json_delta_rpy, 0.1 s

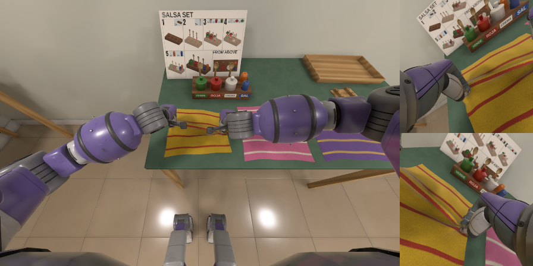R 445 -98 23, 2 0 -100, 100 -2 2, 0, tips 15 30 124, 20 44 124, 3 43 123, -13 47 122. L 450 110 47, 2 0 -100, -100 2 -2, 0, tips 13 -44 122, 17 -51 125, 3 -44 123, -12 -47 121. Base. Head 0 60. Camera 134 0 521, 50 0 -87, 0 -100 0

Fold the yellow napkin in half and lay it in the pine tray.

{"right": {"position": {"x": 0.0, "y": 0.0, "z": 3.2}}}
